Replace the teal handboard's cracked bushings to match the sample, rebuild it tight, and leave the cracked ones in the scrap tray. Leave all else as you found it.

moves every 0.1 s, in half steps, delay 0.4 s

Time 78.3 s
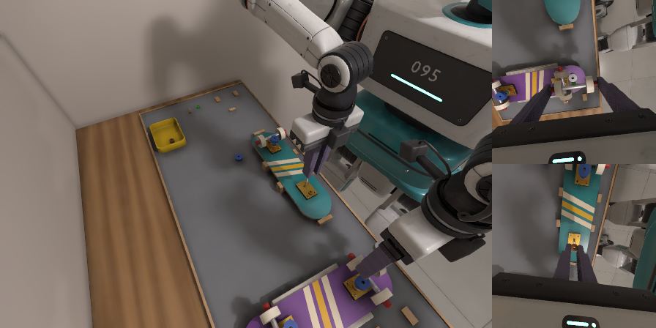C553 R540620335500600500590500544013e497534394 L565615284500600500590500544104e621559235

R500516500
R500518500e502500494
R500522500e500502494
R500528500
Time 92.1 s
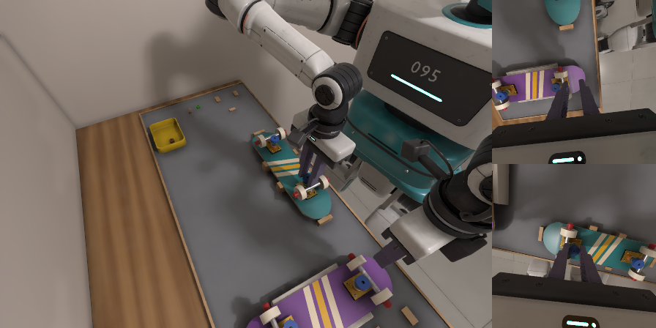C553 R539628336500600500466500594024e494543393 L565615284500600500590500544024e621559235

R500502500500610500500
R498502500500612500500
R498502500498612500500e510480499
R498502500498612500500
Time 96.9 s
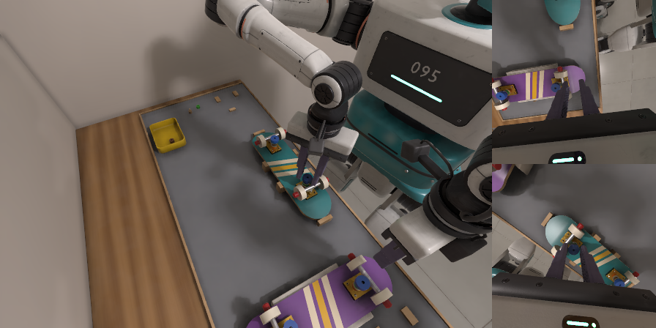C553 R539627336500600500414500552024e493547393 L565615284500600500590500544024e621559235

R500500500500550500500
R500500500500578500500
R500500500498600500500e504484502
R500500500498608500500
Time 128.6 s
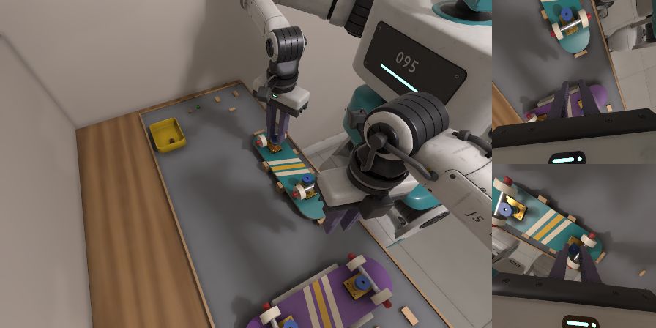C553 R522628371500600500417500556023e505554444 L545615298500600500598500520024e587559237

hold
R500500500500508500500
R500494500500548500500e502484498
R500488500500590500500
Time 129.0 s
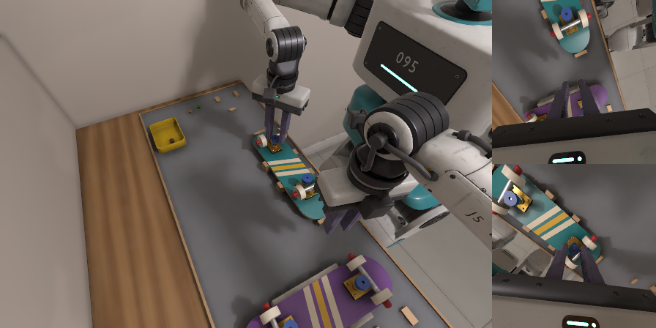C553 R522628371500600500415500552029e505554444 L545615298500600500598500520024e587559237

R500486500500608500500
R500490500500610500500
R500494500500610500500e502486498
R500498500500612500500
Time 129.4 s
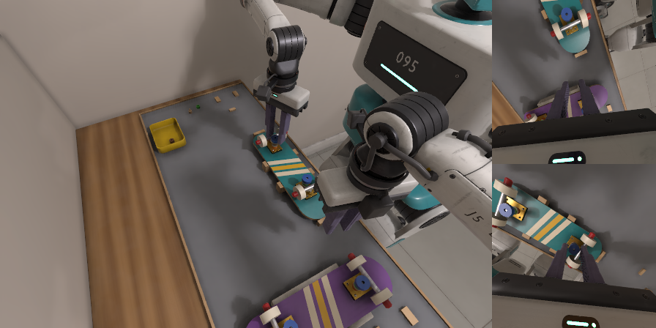C553 R522627371500600500439500579029e505552444 L545615298500600500598500520024e587559237

R500500500500612500500
R500500500498612500500e504488500
R500500500498612500500
R500500500500610500500
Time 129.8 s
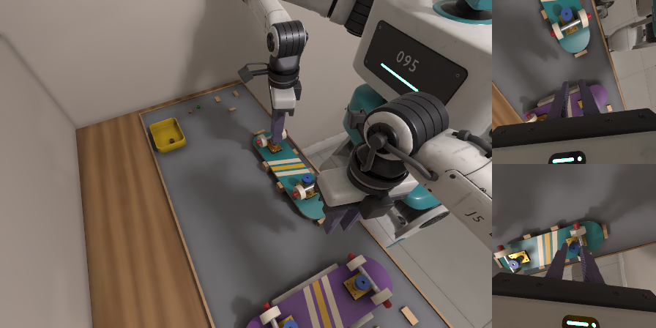C553 R522625371500600500519500598029e506550444 L545615298500600500598500520024e587559237

R500500500500610500500e502490498
R500500500500610500500
R500500500500612500500e504484500
R500500500498612500500
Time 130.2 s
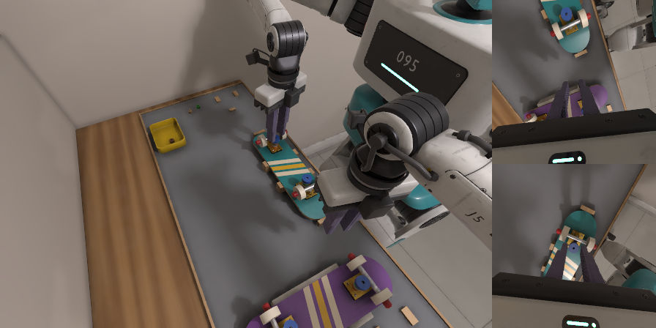C553 R522625371500600500587500550029e506548444 L545615298500600500598500520024e587559237

R500504500498610502500
R500508500500610500500e502488496
R500512500500612500500
R500514500500612500500
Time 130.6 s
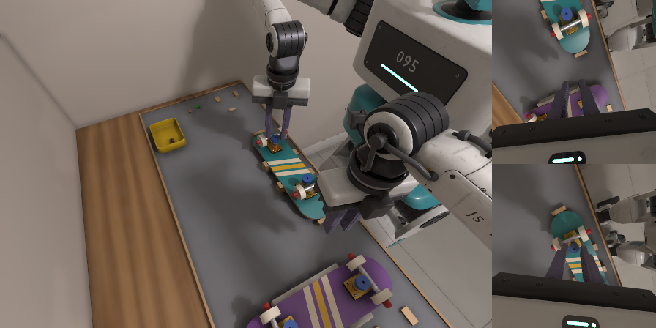C553 R522625371500600500594500467029e507545444 L545615298500600500598500520024e587559237

R500508500500610500500
R500502500500602500471e502486496
R500500500500564500500
R500500500500522500500
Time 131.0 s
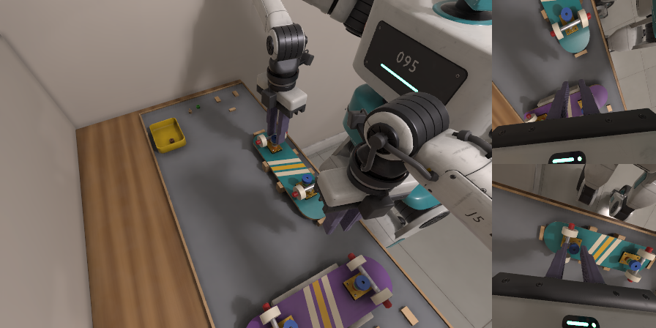C553 R522628371500600500537500407029e507543443 L545615298500600500598500520024e587559237

hold
hold
hold
hold
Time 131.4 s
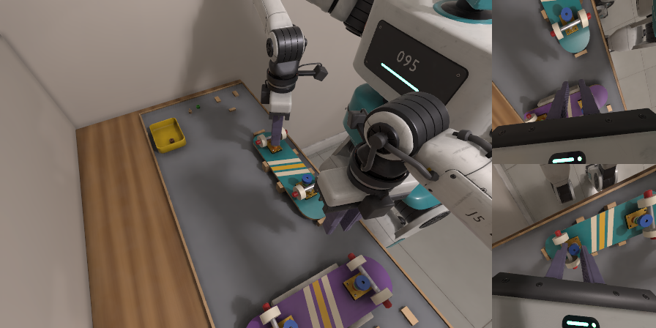C553 R522628371500600500488500401029e508541442 L545615298500600500598500519024e587559237

hold
R500500500500476500500
R500500500500448500500
R500500500500422500500
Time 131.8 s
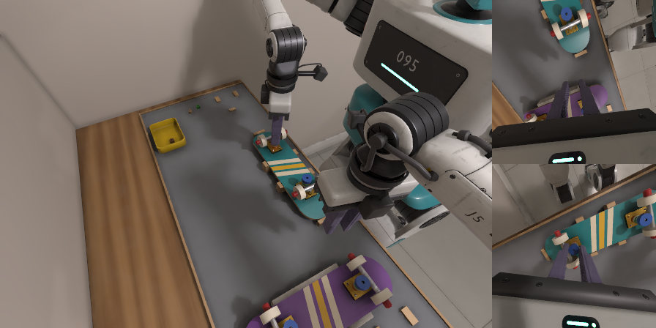C553 R522628371500600500488500401023e508541442 L545615298500600500598500519024e587559237

R500500500500400500500
R500500500500390500500e498510502
R500500500500390500500
R500500500500390500500
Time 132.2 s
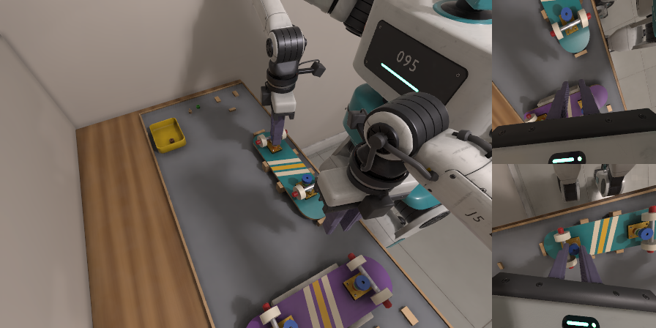C553 R522628371500600500525500403023e507543443 L545615298500600500598500520024e587559237

R500500500500388500500e500504500
R500500500500388500500
R500500500500388500500
R500500500500390500500
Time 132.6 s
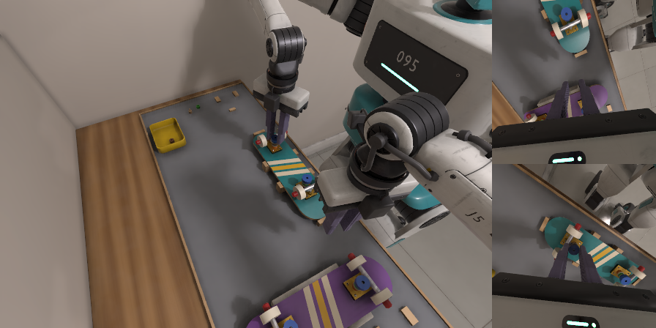C553 R522628371500600500589500454023e507546443 L545615298500600500598500520024e587559237

R500500500500390500500
R500500500500388500500e500502498
R500500500500388500500
R500500500500390500500
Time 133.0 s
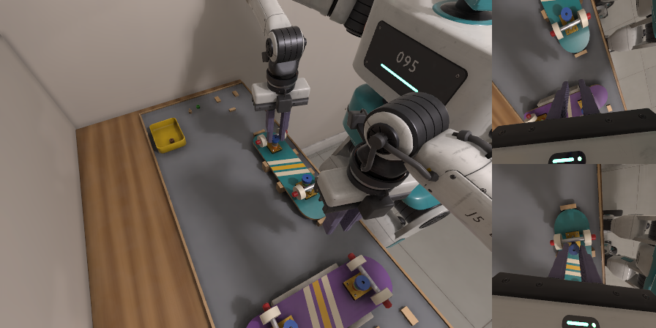C553 R522628371500600500593500537023e506548444 L545615298500600500598500520024e587559237

R500500500500390502500
R500500500500388502500
R500500500500388500500e498506498
R500500500502388500500
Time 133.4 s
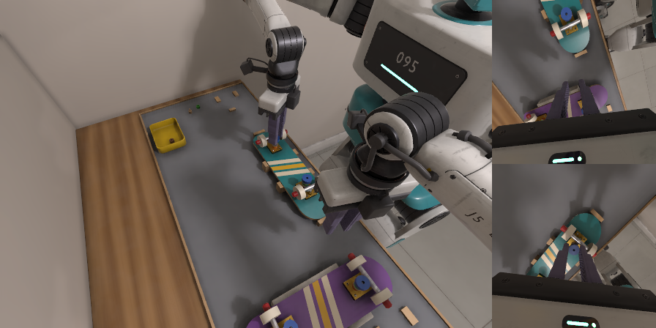C553 R522628371501600500533500594023e506550444 L545615298500600500598500520024e587559237

R500500500502392500500
R500500500502414500500
R500500500500438500514e502496498
R500500500500466500505
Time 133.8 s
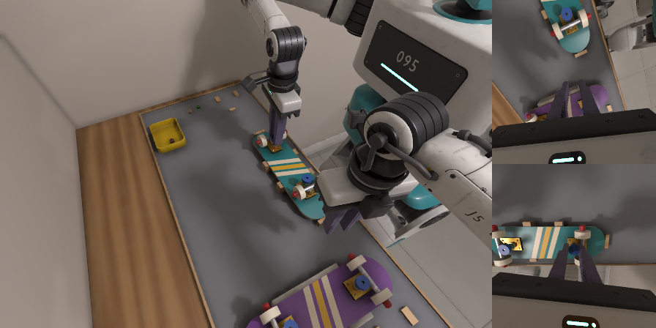C553 R522628371500600500450500587023e505552444 L545615298500600500598500519024e587558237

hold
hold
hold
hold
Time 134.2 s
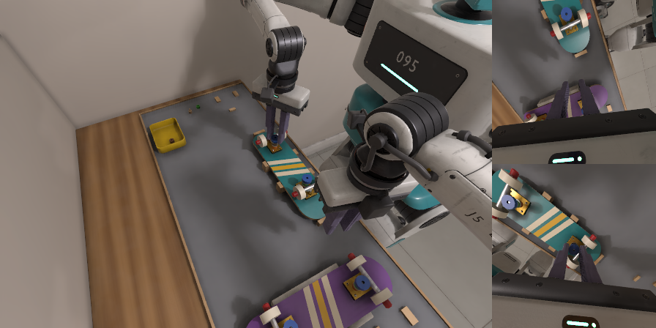C553 R522628371500600500415500553037e506552444 L545615298500600500598500520024e587559237

R500500500500508500500
R500494500500546500500
R500488500500590500500
R500486500500608500500
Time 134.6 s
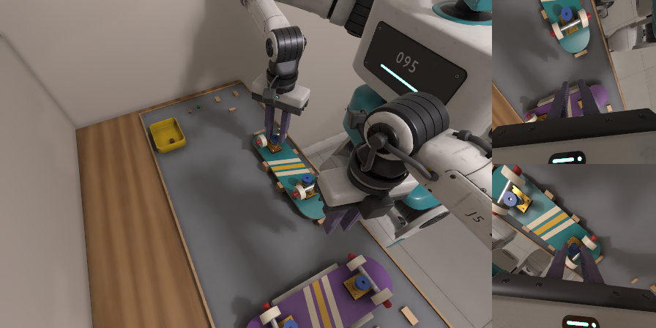C553 R522628371500600500415500553028e506552444 L545615298500600500598500520024e587559237

R500490500500610500500e502486498
R500496500500612500500e502484498
R500498500500612500500
R500500500500610500500
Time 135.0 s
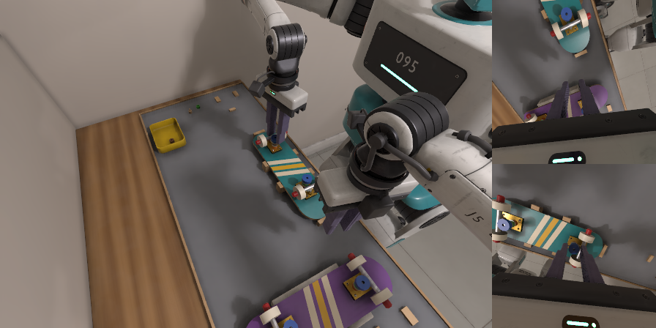C553 R522626371500600500457500590028e506551444 L545615298500600500598500520024e587559237

R500500500500610500500e504484500
R500500500498612500500
R500500500498612500500
R500500500500610500500
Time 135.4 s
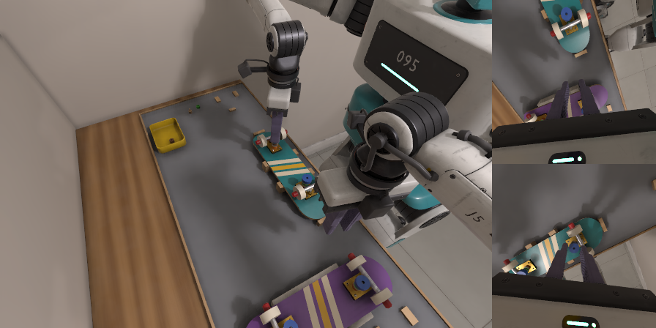C553 R522625371500600500539500592028e506548444 L545615298500600500598500519024e587559237

R500500500500610500500e504482496
R502500500500612500500
R500500500500612500500
R500504500500610500500
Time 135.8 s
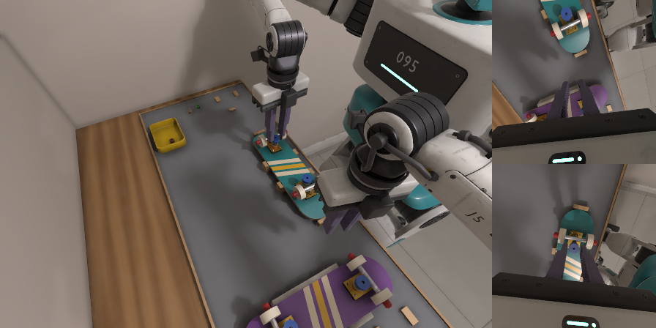C553 R522625371500600500595500530028e507546444 L545615299500600500598500520024e587559237

R500508500500610500500e502488496
R500512500500610502500e502486494
R500512500500612502500e500492494
R500508500500612500500e502490496
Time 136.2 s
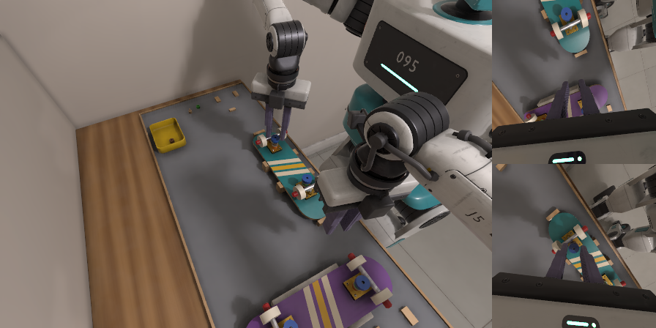C553 R522626371500600500585500448028e508543443 L545615298500600500598500520024e587559237

R500502500498602500471e504488498
R500500500500564500500
R500500500500522500500
hold
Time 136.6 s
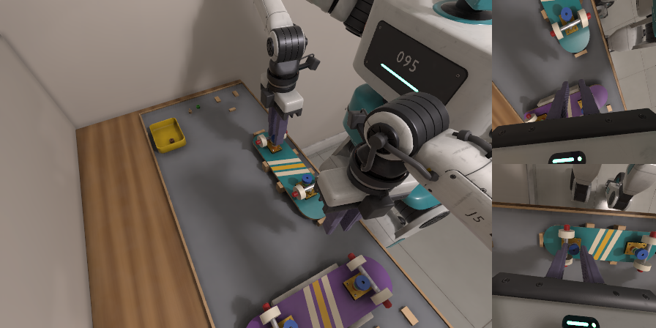C553 R522628371500600500517500401028e508540442 L545615298500600500598500519024e587559237

R500500500500496500500
R500500500500476500500
R500500500500450500500
R500500500500422500500
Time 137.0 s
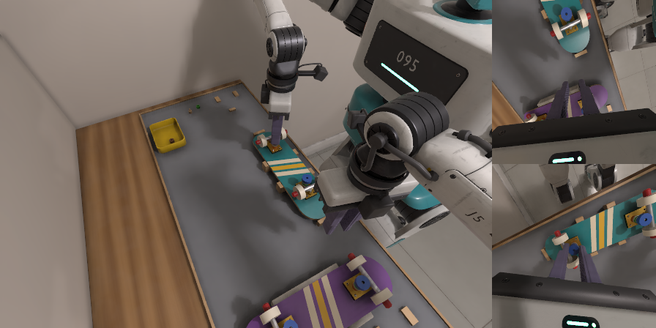C553 R522628371500600500488500401022e508539442 L545615298500600500598500519024e587559237

R500500500500400500500e498508502
R500500500500390500500
R500500500500388500500
R500500500500390500500
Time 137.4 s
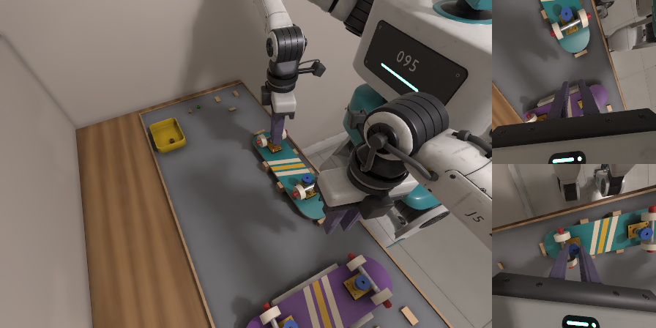C553 R522628371500600500525500403022e508541442 L545615298500600500598500519024e587559237

R500500500500390500500e500506500
R500500500502388500500
R500500500502388500500
R500500500500390500500
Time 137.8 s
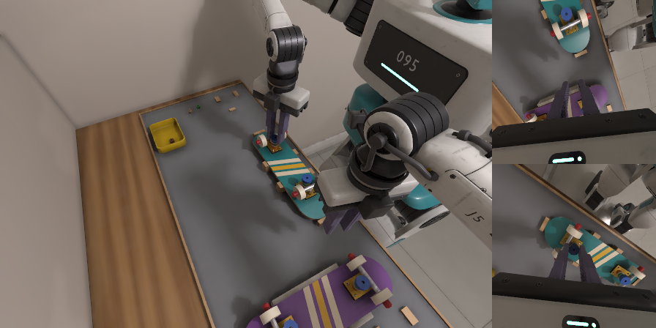C553 R522628371500600500589500454022e507544443 L545615298500600500598500520024e587559237

R500500500500390500500e498508502
R500500500500388500500
R500500500500388500500
R500500500500388500500
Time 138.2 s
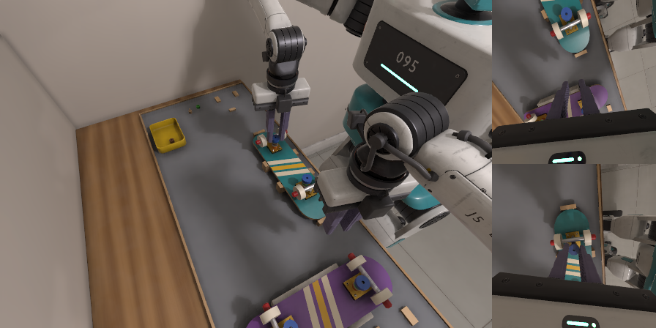C553 R522628371500600500593500537022e507546443 L545615298500600500598500520024e587559237

R500500500500388500500e500502498
R500500500500390500500
R500500500500390500500
R500500500502388500500
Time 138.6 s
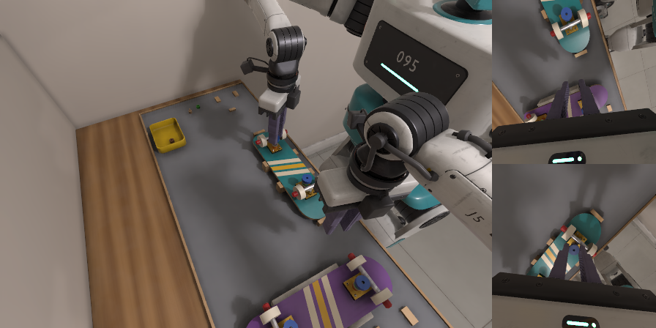C553 R522628371500600500533500594022e506549444 L545615298500600500598500519024e587559237

R500500500502392500500
R500500500500412500500e500502498
R500500500500438500500
R500500500500468500500
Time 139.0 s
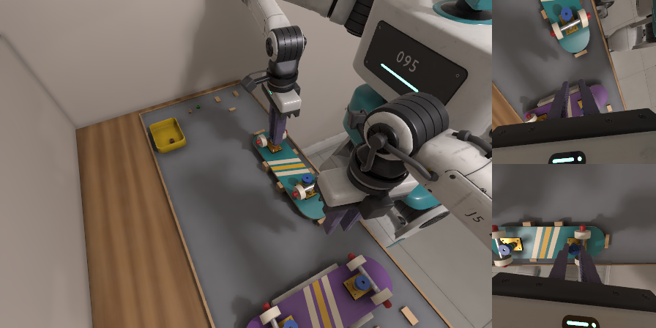C553 R522628371500600500450500587022e506551444 L545615298500600500598500520024e587559237

R500500500500490500500
hold
hold
R500500500500500500514
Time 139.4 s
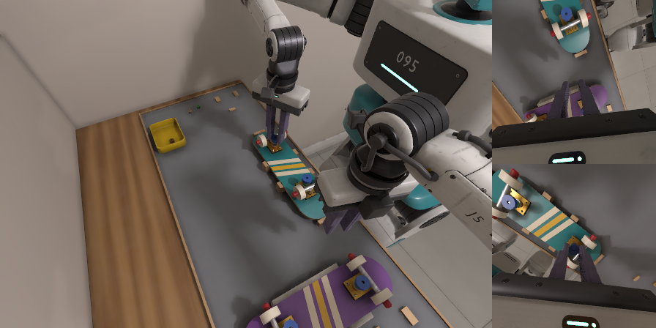C553 R522628371500600500415500553022e506551444 L545615298500600500598500520024e587559237

R500500500500500500507
hold
hold
hold
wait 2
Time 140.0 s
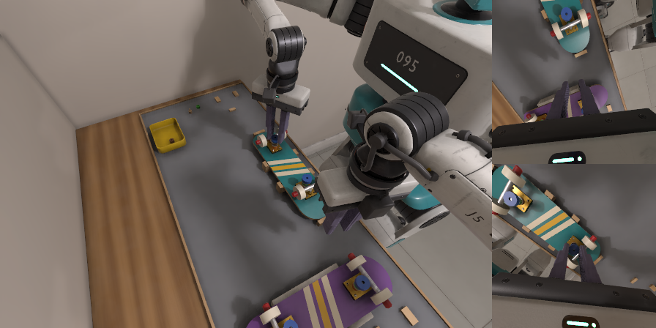C553 R522628371500600500415500552033e506551444 L545615298500600500598500520024e587559237

hold
R500496500500526500500
R500492500500570500500
R500488500500600500500e504482498
R500490500500610500500
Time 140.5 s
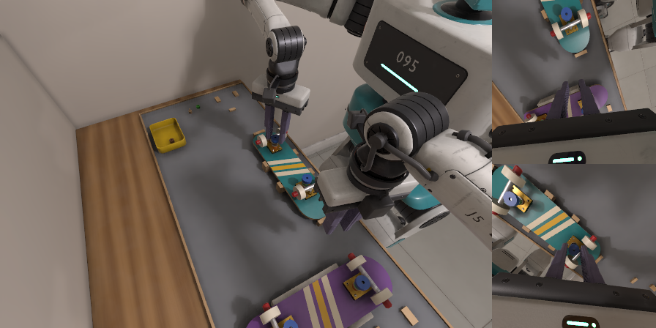C553 R522628371500600500415500553029e506551444 L545615298500600500598500520024e587559237

R500492500500612500500
R500498500500612500500
R500500500500612500500e502486498
R500500500500610500500
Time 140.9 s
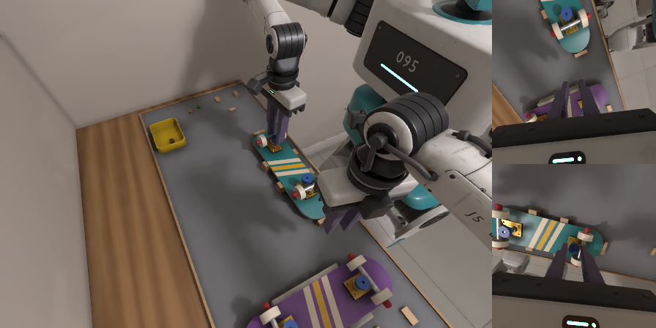C553 R522626371500600500466500594029e506549444 L545615298500600500598500520024e587559237

R502500500498610500500
R502500500498612500500e506484500
R500500500500612500500
R500500500500610500500
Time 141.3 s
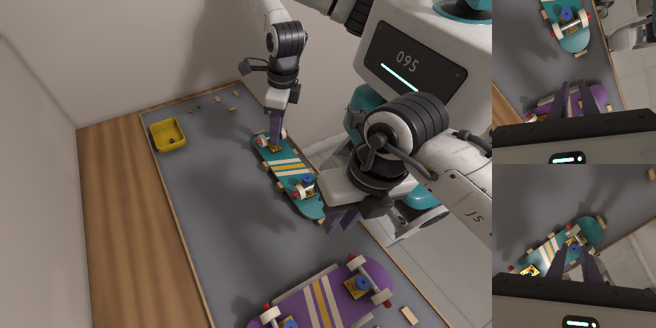C553 R522625371500600500549500587029e507546443 L545615298500600500598500520024e587559237

R500500500500610500500
R500500500500612500500e504484498
R500502498500612500500
R500504500500610500500
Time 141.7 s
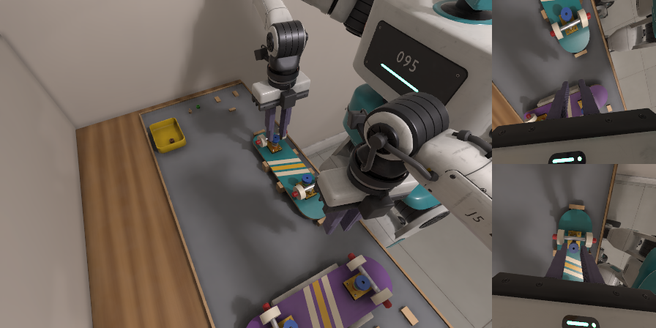C553 R522625371500600500598500520029e507543443 L545615298500600500598500520024e587559237

R500510500500610500500e502488496
R498512500500612502500e502486494
R500510500500612502500e502488496
R500504500500610500500e504486496
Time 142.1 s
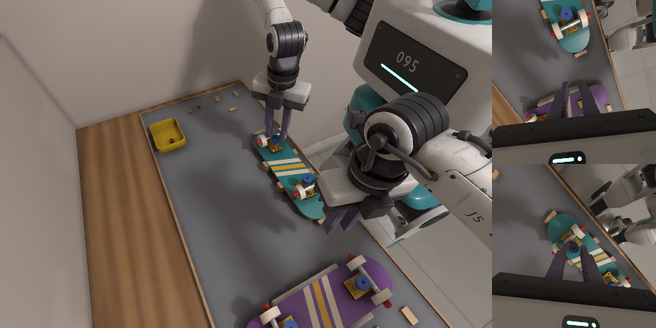C553 R522626371500600500579500439029e508541443 L545615298500600500598500520024e587559237

R500500500500584500471
R500500500500540500500
hold
hold
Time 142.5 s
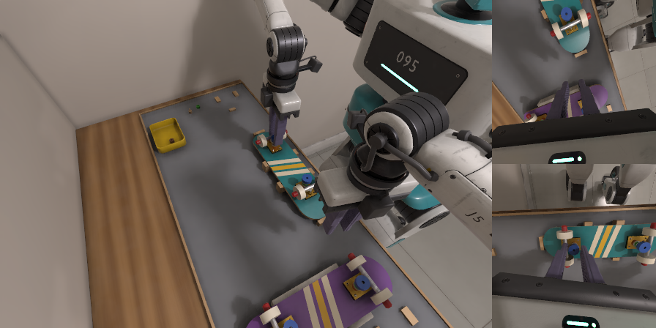C553 R522628371500600500506500400029e509538441 L545615298500600500598500520024e587559237

hold
hold
R500500500500488500500
R500500500500466500500
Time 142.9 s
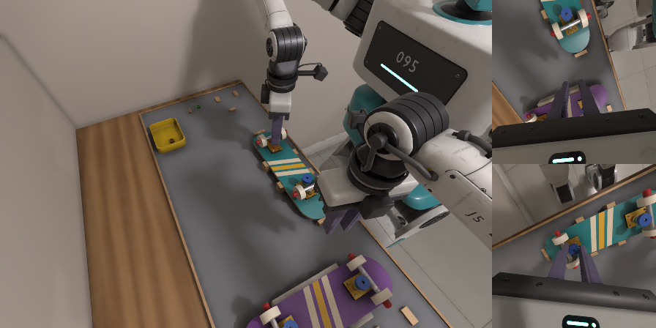C553 R522628371500600500488500401024e509537441 L545615298500600500598500520024e587559237

R500500500500436500500
R500500500500408500500
R500500500500394500500e498508504
R500500500500390500500
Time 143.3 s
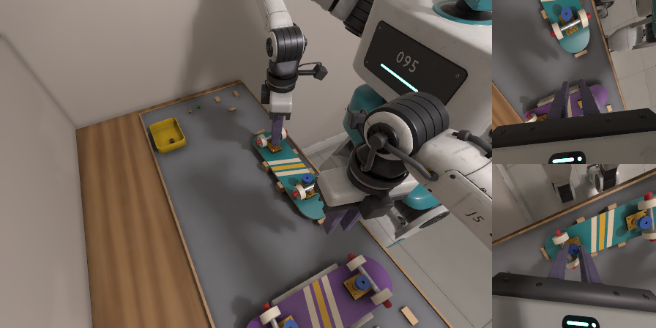C553 R522628371500600500501500400024e509538441 L545615298500600500598500520024e587559237

R500500500500390500500
R500500500500390500500
R500500500500388500500e498510502
R500500500500388500500
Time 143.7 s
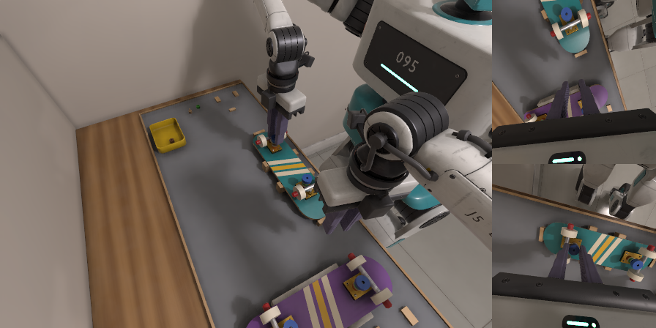C553 R522628371500600500570500429024e508541442 L545615298500600500598500520024e587559237

R500500500500388500500
R502500500500388500500e498506500
R502500500500390500500
R502500500502390500500
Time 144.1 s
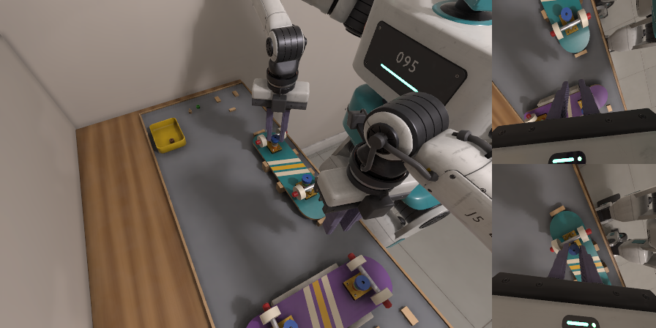C553 R522628371500600500600500506024e507544443 L545615298500600500598500520024e587559237

R500500500502388500500
R500500500500388500500e498510500
R500500500500390500500
R502500500500390500500
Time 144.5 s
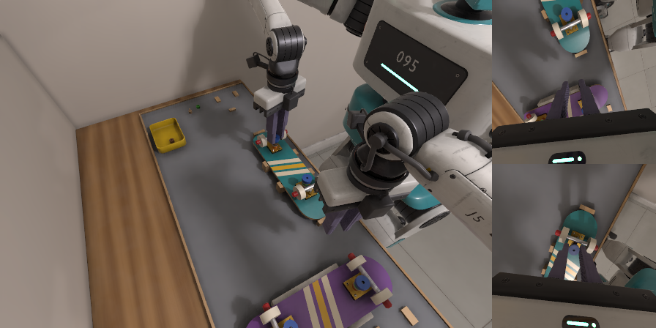C553 R522628371500600500561500579024e507546443 L545615298500600500598500520024e587559237

R502500500502388500500e498506498
R502500500502388500500
R500500500502402500500
R500500500502424500500
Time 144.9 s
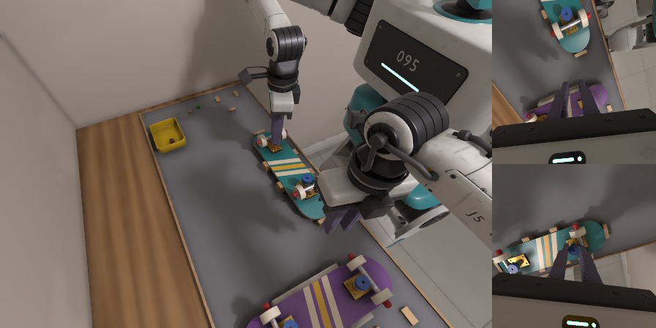C553 R522628371500600500481500598024e506549444 L545615298500600500598500520024e587559237

R500500500502452500515
R500500500500480500505
hold
hold
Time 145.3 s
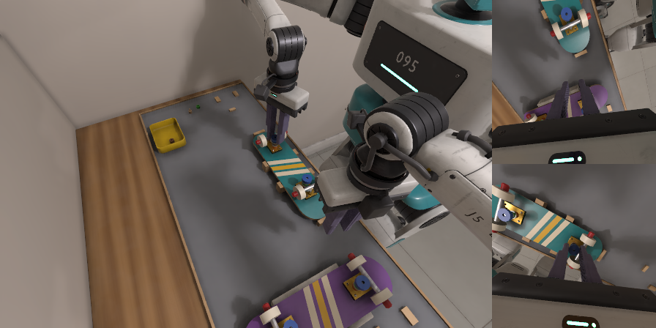C553 R522628371500600500420500560024e506551444 L545615298500600500598500520024e587559237

hold
hold
R500496500500526500500e502488496
R500492500500570500500
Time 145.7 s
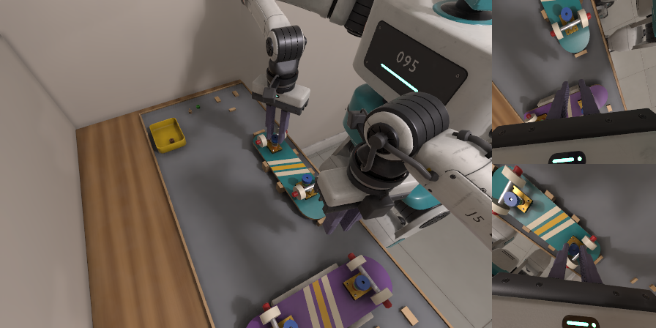C553 R522628371500600500415500553029e506551444 L545615298500600500598500520024e587559237

R500490500500600500500
R500490500500610500500e504482498
R500492500500612500500e504480498
R500496500500612500500e504484500
